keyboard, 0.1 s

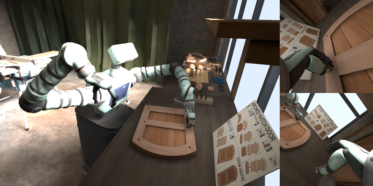R -130 295 535, 0 100 0, 96 0 -28, 59, tips 12 3 104, 18 75 105, 3 75 105. L 305 592 800, 0 100 3, -19 -3 98, 5, tips 13 -28 104, 21 -46 106, 5 -46 105. Base. Camera 641, 1 43 90, 100 -1 0

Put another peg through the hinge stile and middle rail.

R> x1 L> x5 thumb -1 5 1 index 1 -4 1 middle 0 -2 1
